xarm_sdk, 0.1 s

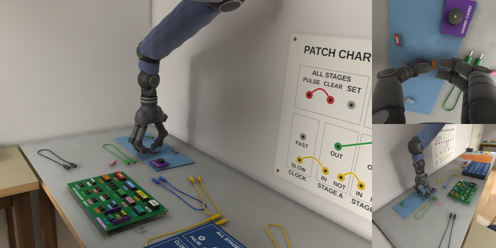R 820 -281 23, 3 -2 -100, -84 55 -3, 14, tips 0 -19 159, 15 18 160, -15 18 160. Camera -346 -635 507, 94 18 -30, 20 -98 4
arm.set_servo_cartesian([819.9, -280.6, 23.3, -178.2, -0.1, -123.2])
arm.set_gripper_position(80)
arm.move_thumb(0.0, -19.3, 158.6)
arm.move_index(15.2, 17.6, 159.7)
arm.move_middle(-15.2, 17.6, 160.0)

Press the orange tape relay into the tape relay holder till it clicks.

arm.set_servo_cartesian([819.8, -280.9, 17.6, -178.1, -0.1, -123.2])
arm.set_gripper_position(83)
arm.move_thumb(0.0, -19.4, 158.6)
arm.move_index(15.2, 17.9, 159.9)
arm.move_middle(-15.2, 17.9, 160.2)
